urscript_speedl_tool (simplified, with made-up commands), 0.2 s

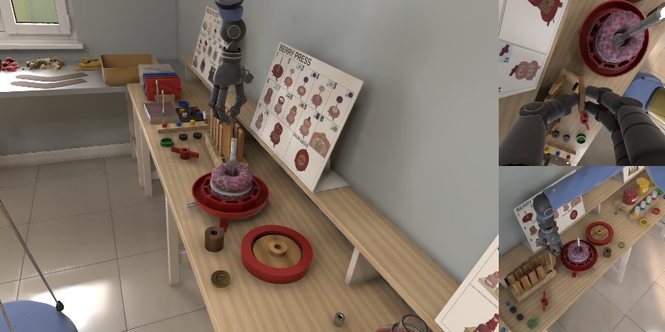R -32 439 1061, 1 100 0, -71 0 -71, 7, tips 0 -15 176, 15 14 178, -15 14 178. Base. Camera 1452, 4 50 86, 100 -8 0

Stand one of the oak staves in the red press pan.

speedl(in_tool([0.130, 0.092, -0.050, 0.03, -0.01, -1.40]), a=5)
rq_move(255)
set_thumb([0.000, 0.000, 0.000])
set_index([0.000, 0.000, 0.000])
set_middle([0.000, 0.000, 0.000])
set_base([0.000, 0.000, 0.00])
